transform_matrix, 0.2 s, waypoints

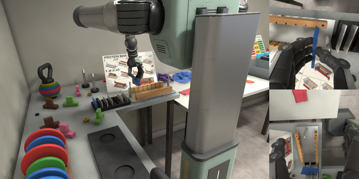R 454 -307 260, 1 0 -100, -100 -2 -1, 126, tips 0 -75 145, 23 74 147, 0 74 147, -23 74 147. L 490 37 158, 3 -13 -99, 2 99 -13, 2, tips 0 10 144, 23 -9 146, 0 -9 147, -23 -9 146. Base. Camera -518 506 548, 84 -38 -39, -43 -90 -4
right matrix: 0.022 -1.000 0.007 0.454 -1.000 -0.022 0.003 -0.307 -0.003 -0.007 -1.000 0.260; gripper: 0.126; thumb: 0.000 -0.075 0.145; index: 0.023 0.074 0.147; middle: 0.000 0.074 0.147; ring: -0.023 0.074 0.147
left matrix: -0.999 0.017 0.031 0.490 0.013 0.992 -0.126 0.037 -0.033 -0.126 -0.992 0.158; gripper: 0.002; thumb: 0.000 0.010 0.144; index: 0.023 -0.009 0.146; middle: 0.000 -0.009 0.147; ring: -0.023 -0.009 0.146
base: 0.000 0.000 0.000

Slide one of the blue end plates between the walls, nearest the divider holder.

right matrix: 0.022 -1.000 0.007 0.454 -1.000 -0.022 0.003 -0.306 -0.002 -0.007 -1.000 0.261
left matrix: -0.999 0.017 0.035 0.491 0.012 0.991 -0.136 0.031 -0.037 -0.135 -0.990 0.126; gripper: 0.000; thumb: 0.000 -0.018 0.126; index: 0.023 0.007 0.138; middle: 0.000 0.009 0.138; ring: -0.023 0.007 0.138
